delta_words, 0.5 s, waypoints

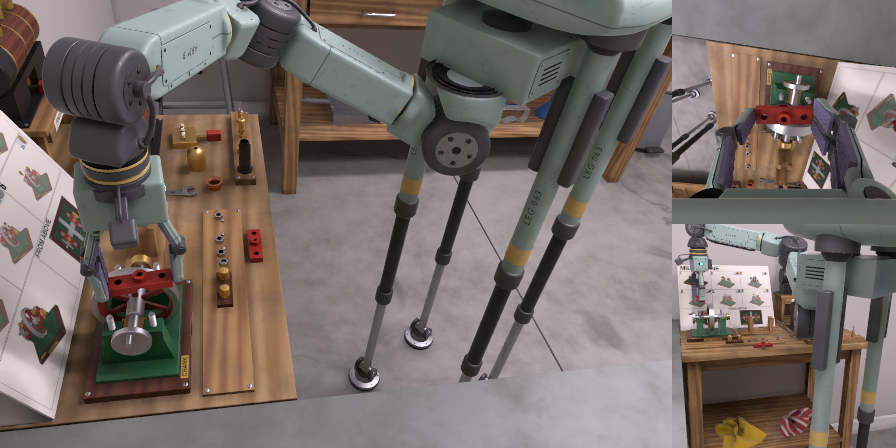R -187 490 455, 0 100 0, -95 0 -30, 72. Base. Camera 666, 6 65 76, 100 -9 0

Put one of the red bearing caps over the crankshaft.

R left 18 down 19 near 5 cw 7 close 8 B500500500
